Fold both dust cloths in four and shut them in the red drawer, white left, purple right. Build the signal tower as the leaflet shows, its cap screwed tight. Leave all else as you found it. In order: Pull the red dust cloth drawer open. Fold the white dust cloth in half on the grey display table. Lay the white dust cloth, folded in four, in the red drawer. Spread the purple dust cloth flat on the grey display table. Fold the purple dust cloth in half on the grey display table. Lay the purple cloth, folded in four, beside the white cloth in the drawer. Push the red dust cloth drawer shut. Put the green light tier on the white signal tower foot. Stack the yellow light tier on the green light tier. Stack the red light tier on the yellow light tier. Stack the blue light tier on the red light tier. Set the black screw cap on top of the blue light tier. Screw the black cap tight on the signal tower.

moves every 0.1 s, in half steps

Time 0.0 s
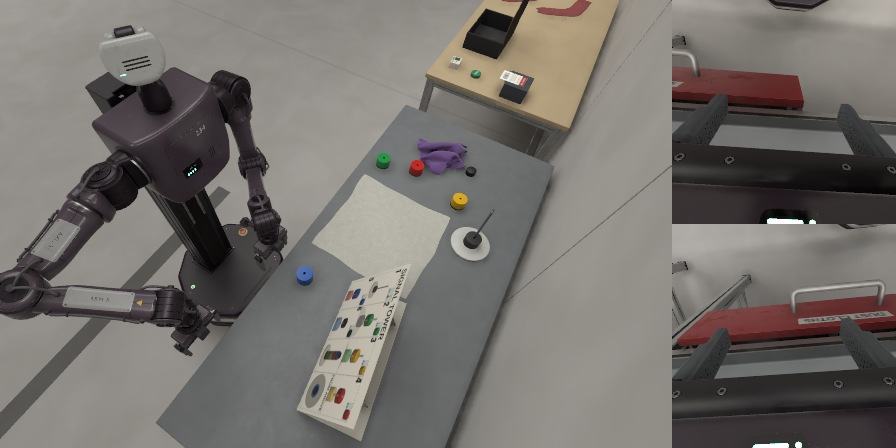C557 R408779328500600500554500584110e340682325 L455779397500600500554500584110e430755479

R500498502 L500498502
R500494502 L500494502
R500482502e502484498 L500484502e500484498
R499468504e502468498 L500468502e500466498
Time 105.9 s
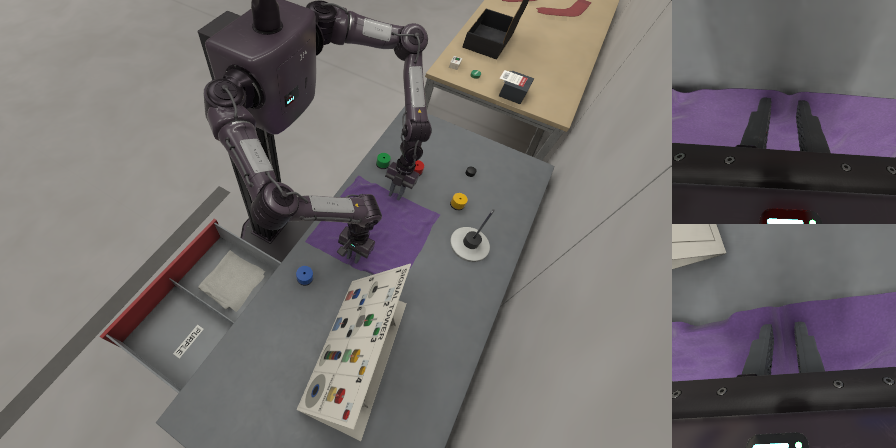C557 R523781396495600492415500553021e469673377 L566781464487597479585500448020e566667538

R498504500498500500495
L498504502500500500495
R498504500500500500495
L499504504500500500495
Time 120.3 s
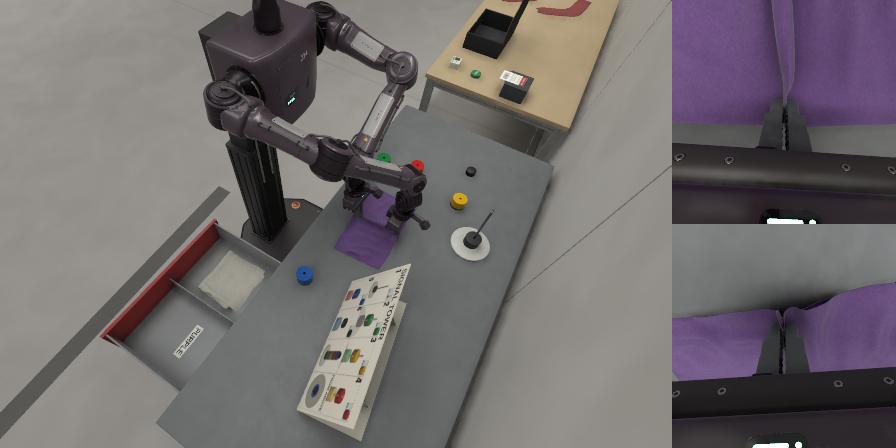C557 R560777423494600505442501418003e501667409 L530776440516598489443500418003e554664496

R491400503500508498500 L499400504500506498500e516430513
R482390501500518498500 L498392516503518496500
R472392500500528498500 L496394528503528496500
R464398500503538496500 L499398536505538497500
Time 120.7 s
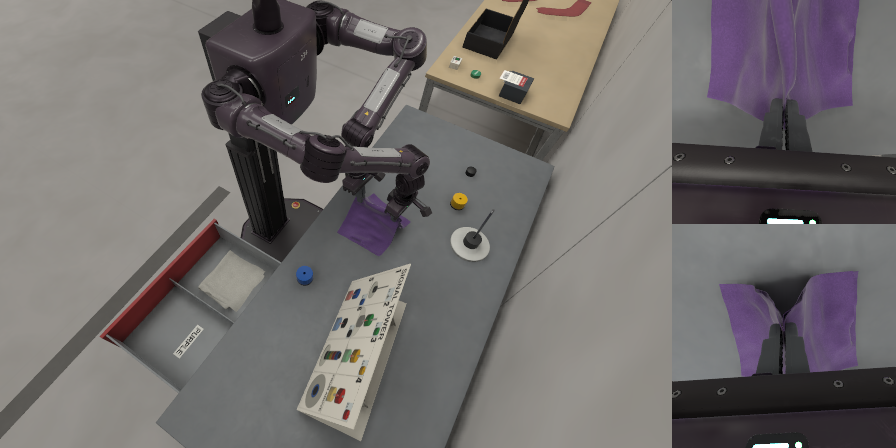C557 R557754423497600506432502427003e495653397 L530753443517598487433502426003e558647501

R457406504503546496500 L502406541505546497500
R453412505503552496500e452454454 L504414543505550497500
R450422507501552496500e453450462 L504424543505552495500
R448436510501550496500e456452471 L504436539505552495500
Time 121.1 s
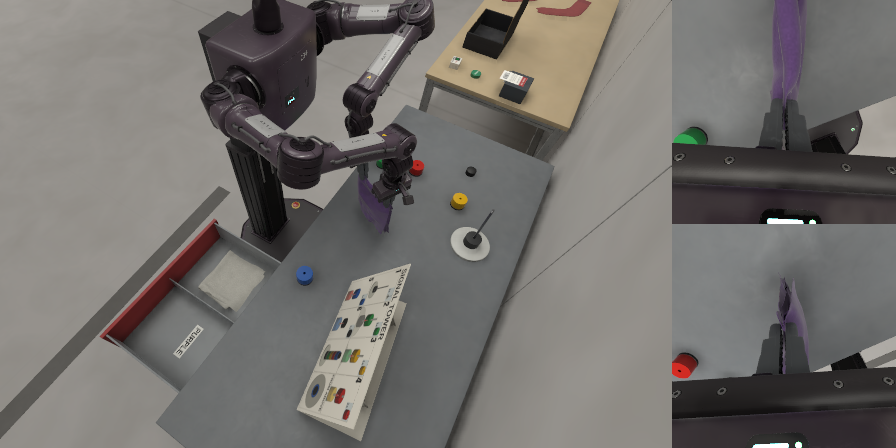C557 R548734423504600507410506457003e483643384 L531734452515598484410506456003e560632514

R448448512503552496500e456464473 L507448535507550495500
R447462514503552496500e458482473 L509462532505550495500
R447472516503550496500e465486480 L510472528505550497500
R450478521503548496500e470476487 L509478524505548497500
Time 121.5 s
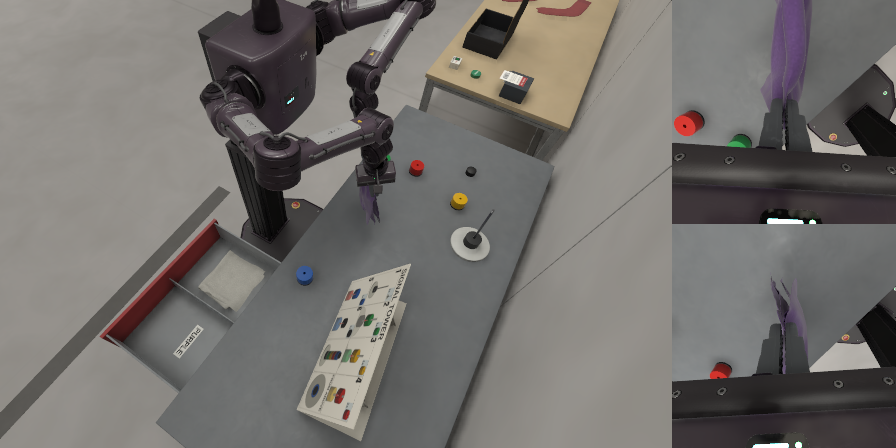C557 R536725426510599506401510495003e473637378 L533725459512598483401511494003e561625526

R454482523501546496500 L509482522505546495500
R456488524500542498500 L507488517503540496500
R460490522501538496500 L506490513503538496500e496490524
R462492523501536496500e493482503 L506492511505536497500e495488517
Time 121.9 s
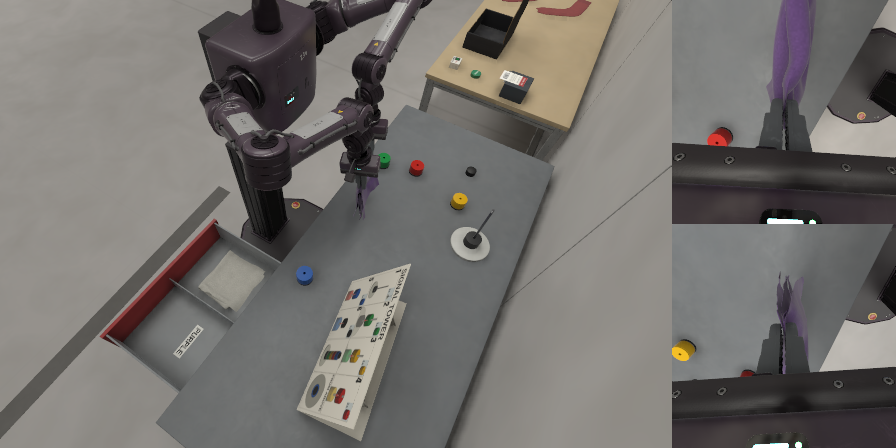C557 R526722431515599502405513527003e469634377 L535722462509598482404514526003e560622534

R462492523503536496500e497470510 L505492509505536497500
R462492523502534498500e501486506 L505492509503534496500
R469492519500528498500e504498503 L505494509503528496500
R482496511500516498500 L501496506500516498500
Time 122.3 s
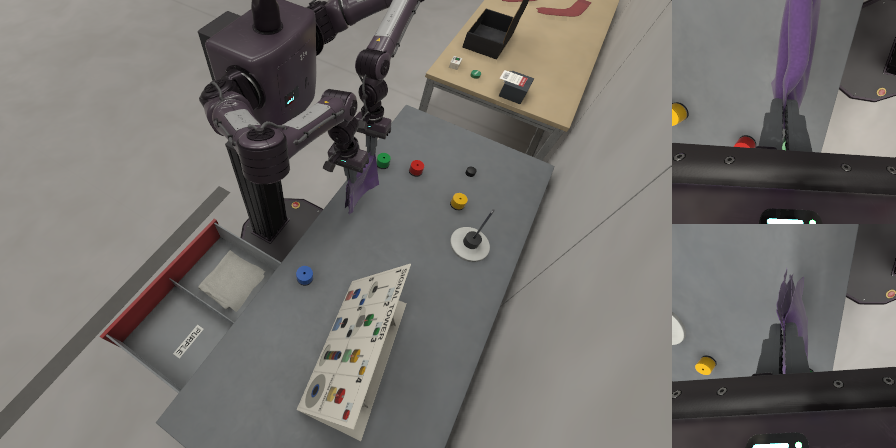C557 R519720435517599499415515550003e468630378 L536720464507598483415515550003e560621537

R493500505500506500500
R498500502
hold
hold
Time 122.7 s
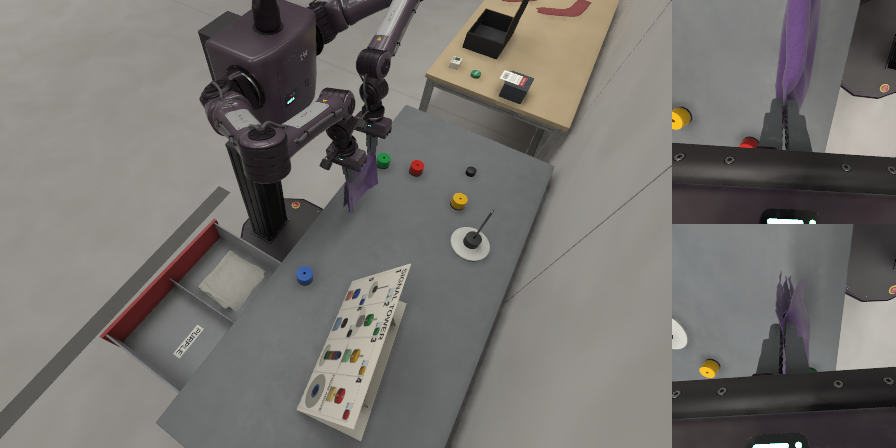C557 R518721436517599499416515553003e469630378 L537720464507598482416515552003e560621538

hold
R496498501
hold
hold
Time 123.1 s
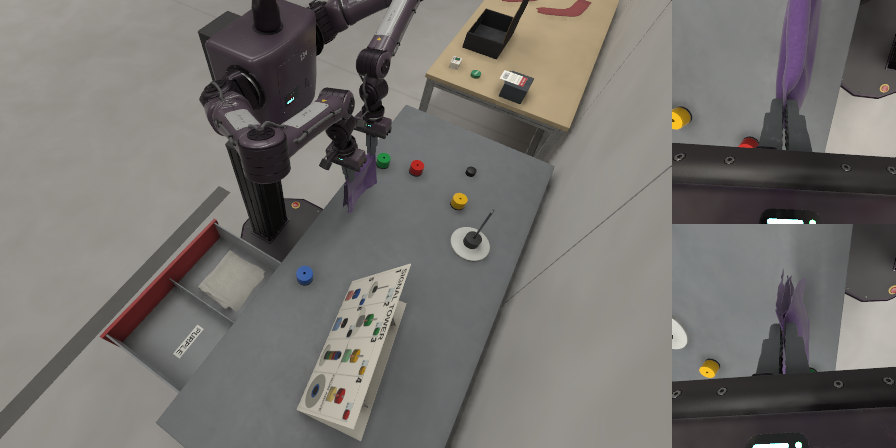C557 R518720436517599499416515553003e469630378 L536720464507598482416515551003e560621538

hold
L498498502
hold
hold
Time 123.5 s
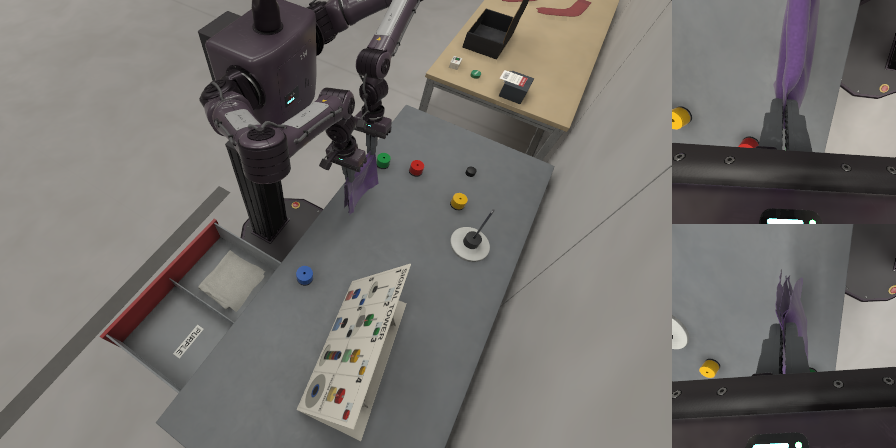C557 R518720436517599499416515553003e469630378 L536720464507598482416515551003e560621538

hold
hold
hold
hold
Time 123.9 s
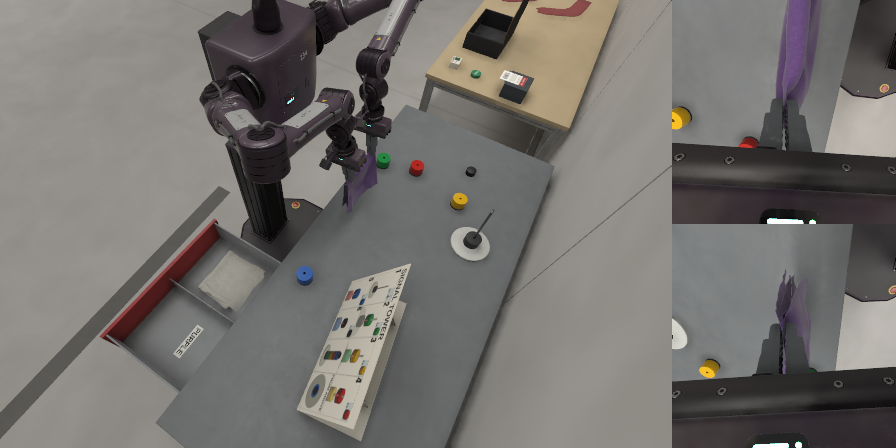C557 R518720436517599499416515553003e469630378 L536720464507598482416515551003e560621538

hold
hold
hold
hold
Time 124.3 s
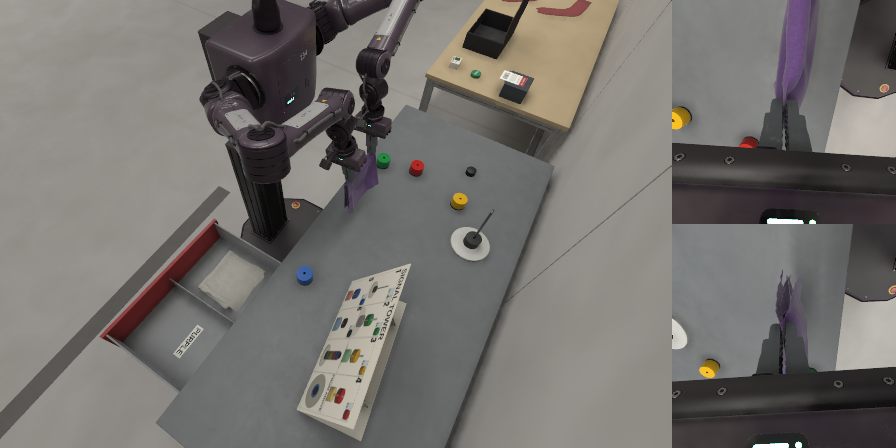C557 R518720436517599499416515553003e469630378 L536720464507598482416515551003e559621538

hold
hold
hold
hold
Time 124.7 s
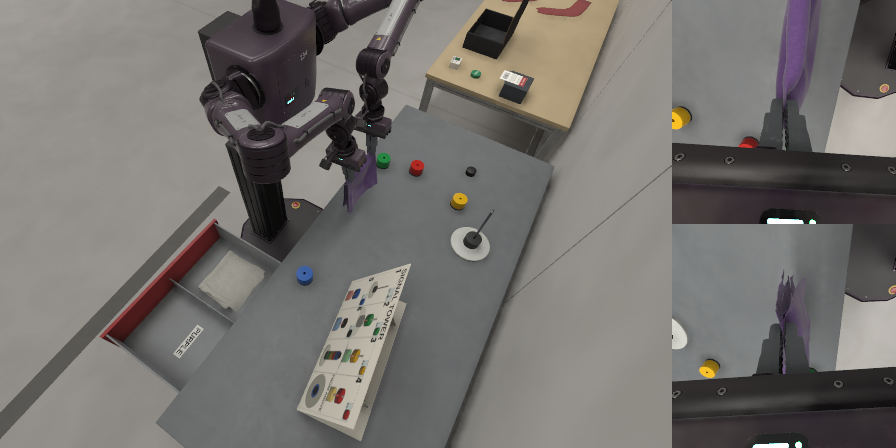C557 R518720436517599499416515553003e469630378 L536720464507598482416515551003e560621538

hold
hold
hold
hold
B500499500
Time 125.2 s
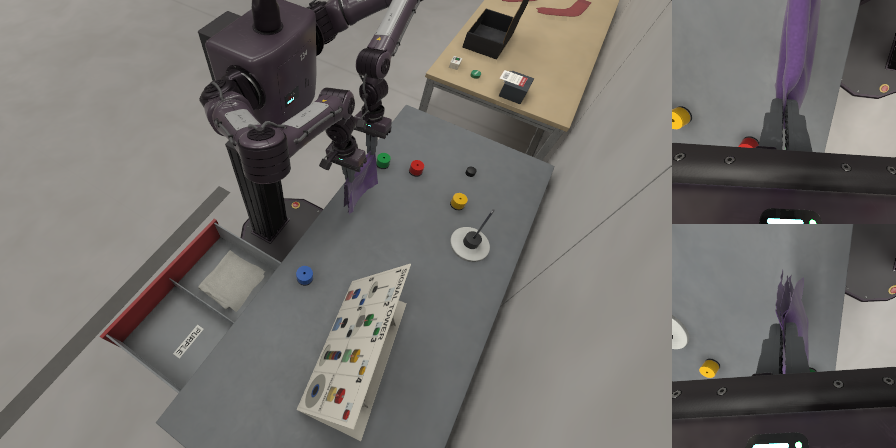C557 R518720436517599499416515553003e469630378 L536720464507598482416515551003e560621538

B498495500
B495490500
B492484500
B490478500
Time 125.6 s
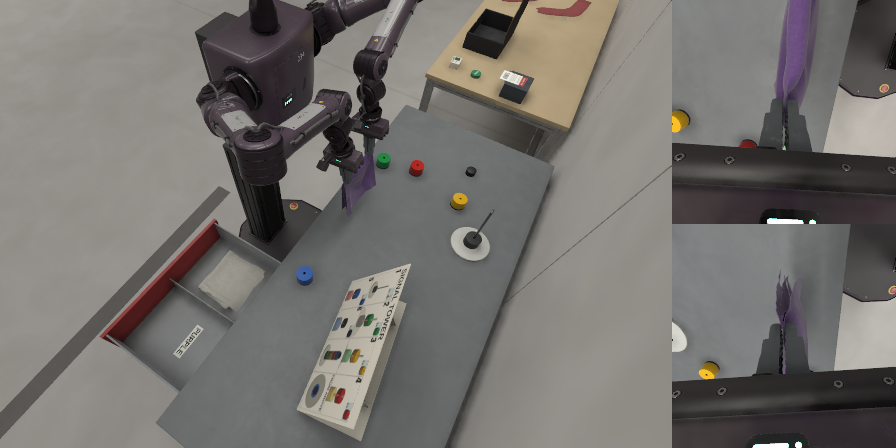C557 R515720434517599499416515553003e465630375 L533720462506598482416515551003e556621535

R492498497 L492498497 B488473500
B486468500
B484464500
B482460500
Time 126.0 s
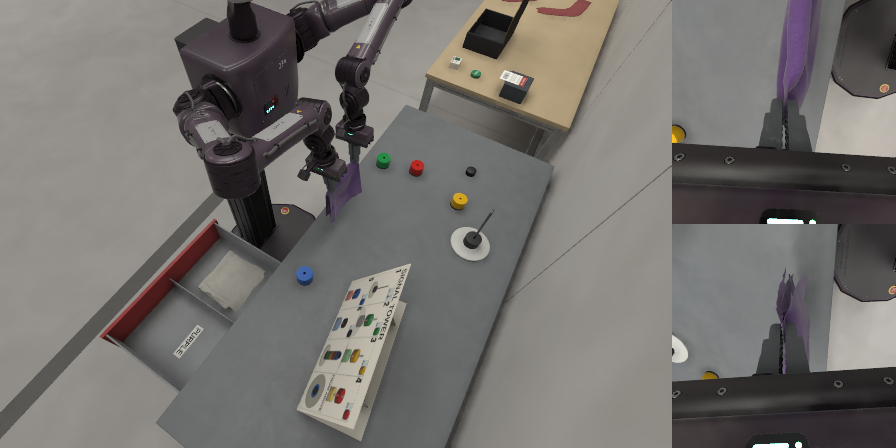C557 R502720424517599499416515553003e452630366 L520720453507598482416515551003e543621526

B479455499
B477451499
B476448500
B475445500
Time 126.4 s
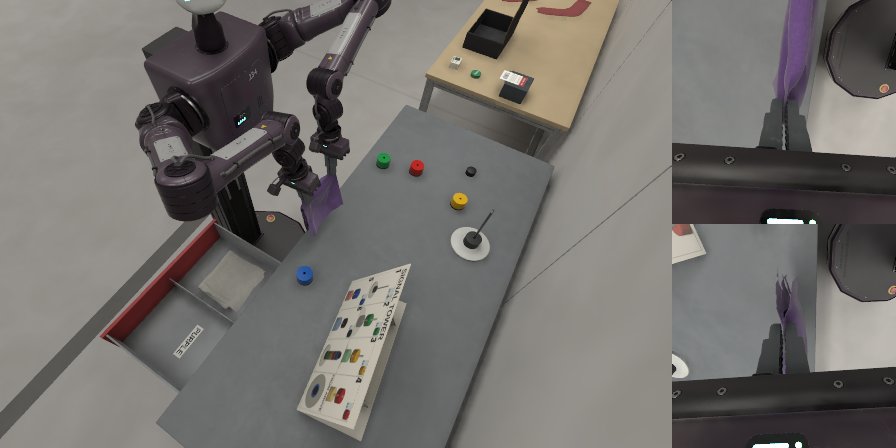C557 R482720411517599499416515553003e433630353 L501720440507598482416515552003e524621513

B474442499
B473440499
B472438500
B471437500
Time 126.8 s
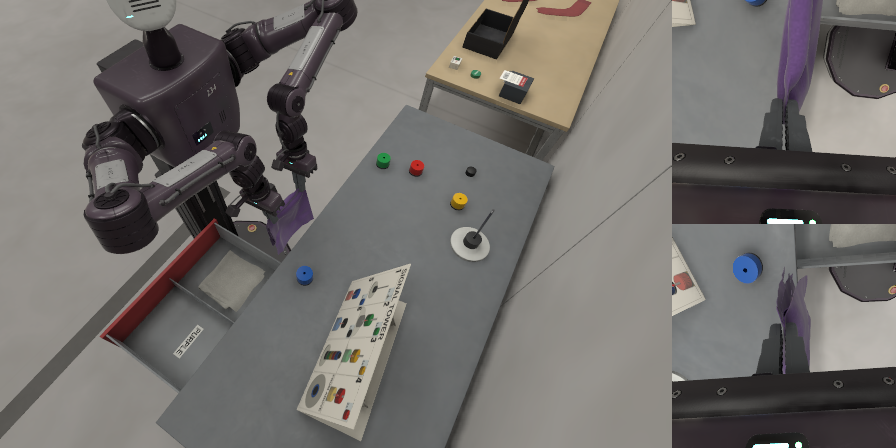C557 R458720394517599499416515553003e408630336 L477720423507598482416515552003e500621496

B470435500
B470435500
B470435499
B471435499
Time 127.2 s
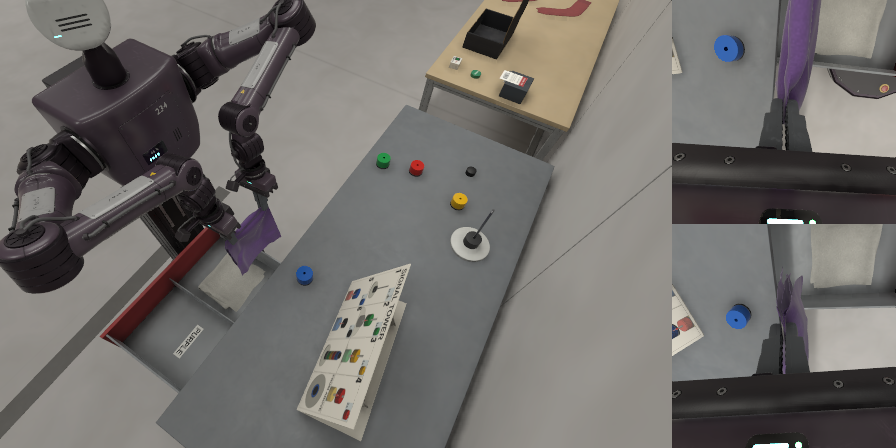C557 R431720376517599499416515553003e382630318 L450720405507598482416515552003e473621478

B471436500
B472437500
B472439500
B473442499
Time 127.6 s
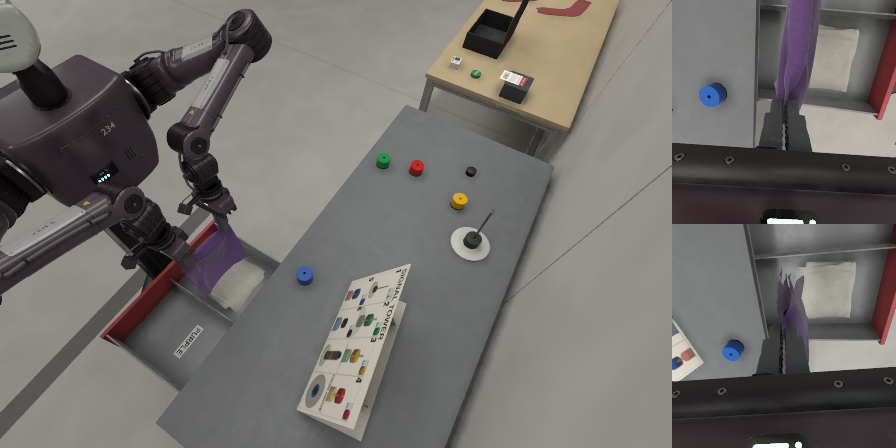C557 R406720358517599499417515553003e356630301 L424720387507598482416515552003e448621460

B474444499
B476447500
B477450500
B479454500
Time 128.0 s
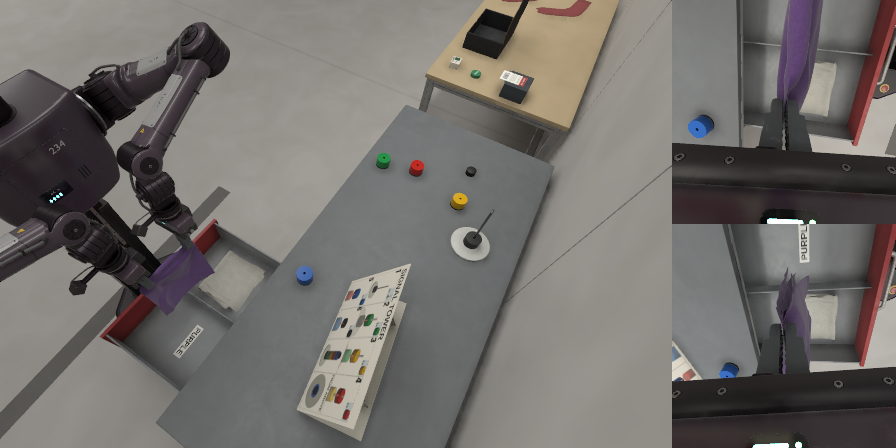C557 R384720343517598499417515553003e334630286 L402720372507598482416515552003e426621445

B481458500
B483462500
B485467500
B487472500
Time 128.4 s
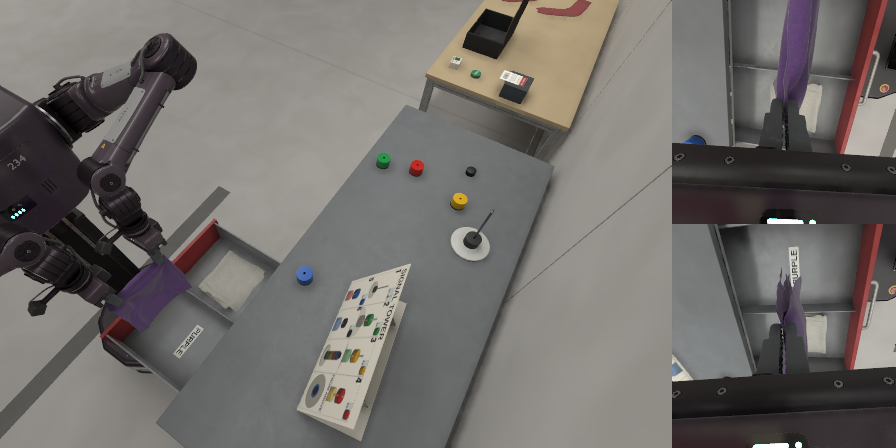C557 R368720333517598499417515553003e319630275 L386720361507598482416515552003e410621435

B490477500
B492483500
B494488500
B497493500
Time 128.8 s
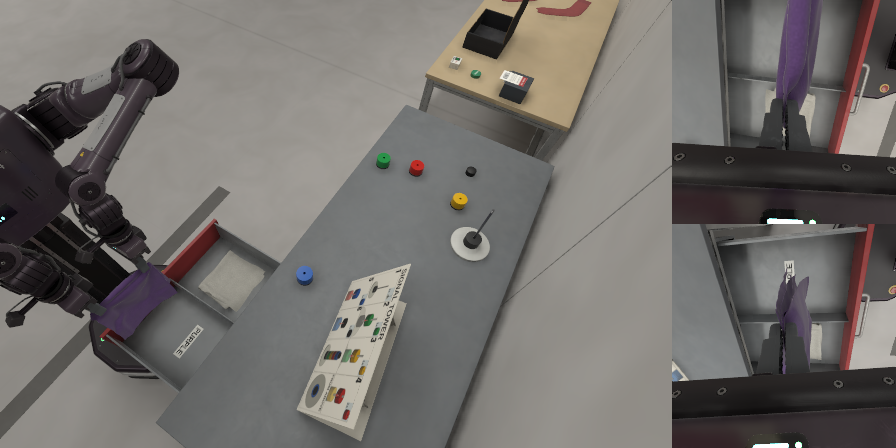C557 R361720327517598499417515553003e311630270 L379720356507598482416515552003e403621430

hold
hold
hold
hold
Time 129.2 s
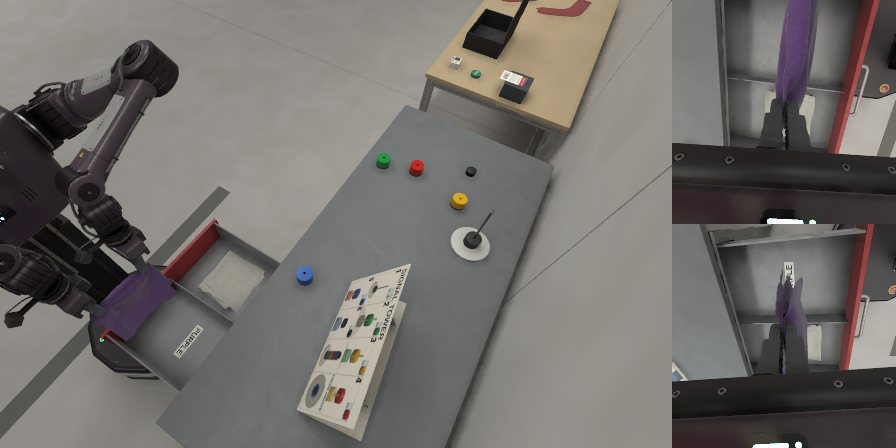C557 R361721327517599499417515553003e311630270 L379720356507598482416515552003e403621429

hold
hold
R509514493 L509514493
R524532486 L524532486
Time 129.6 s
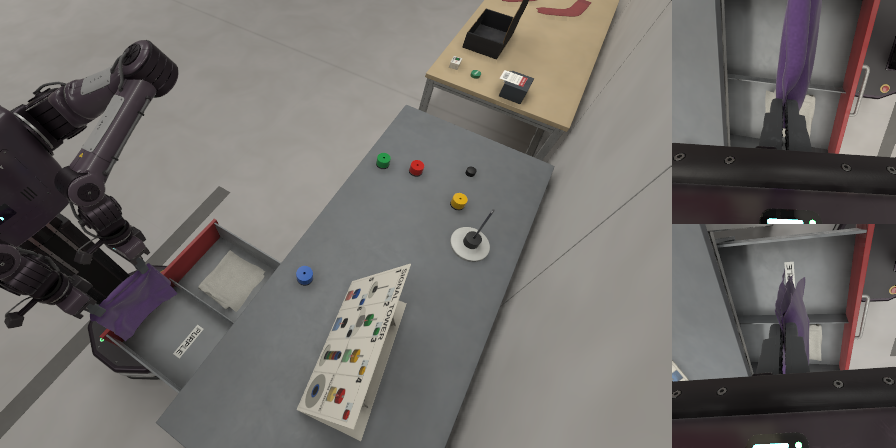C557 R361722327517598499417515553003e311631270 L380721355507598482416516552003e403621429

R542552476502500502500 L542552476502500502500
R554564468 L554564468
R558570464 L558572466500500502500
R556572464500500500500e532536513 L556572466500502502500
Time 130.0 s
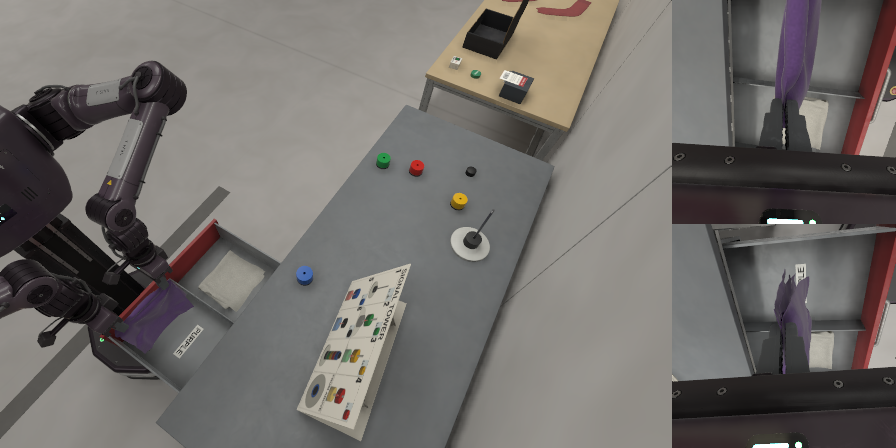C557 R373735320515599500416513553003e316639270 L391735349505598483416513552003e406630423

R556572464500500502500 L555570468
R556570466502498502500 L556572466500500500500
R556572466 L558574466502500502500
R558574464500500500500 L558572466
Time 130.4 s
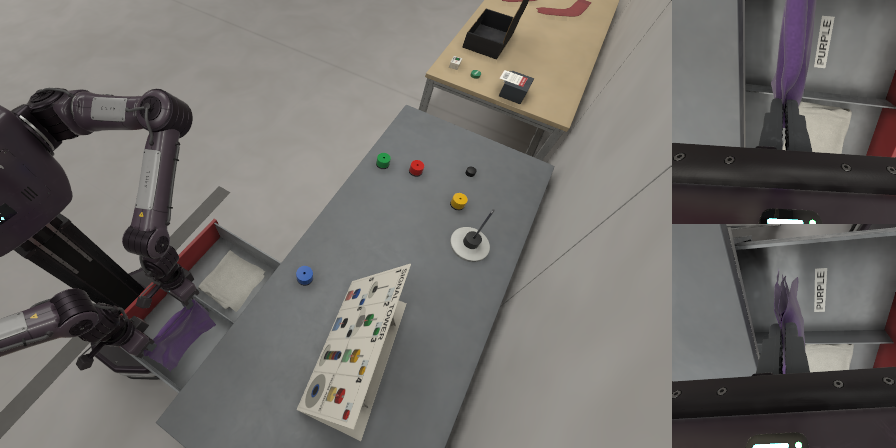C557 R386752312513599501416511553003e323648274 L404752341503599484416511553003e407641413

R552578467 L551576469
R540584476502500500500e535550534 L540584476500500500500e496574463
R520590489 L520592489
R500592502498500498500 L498592502498500500500e491578482
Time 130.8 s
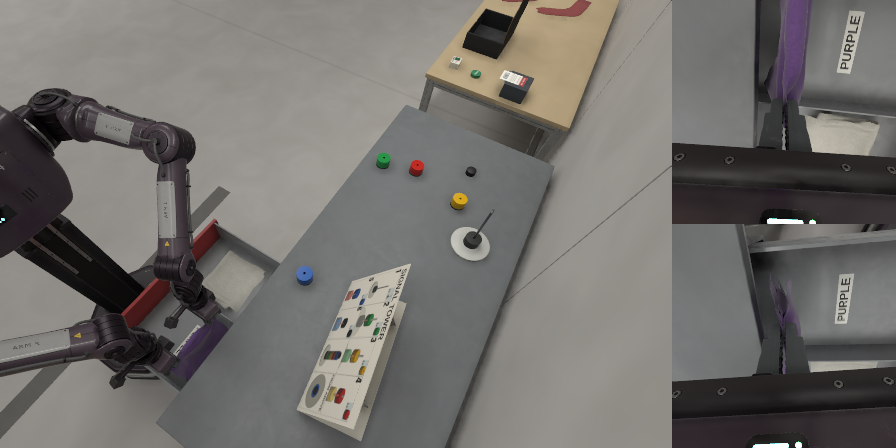C557 R395771307512599502415509553003e330659280 L413771336502599485416510553003e406655405

R478582515497500495500 L476580514496500497500e495576507
R460568524497500493500 L460568526495500493500e498570526
R449558531495500491500 L451558531495500491500e496556524
R446552534495502491500e475550492 L446552534495500493500
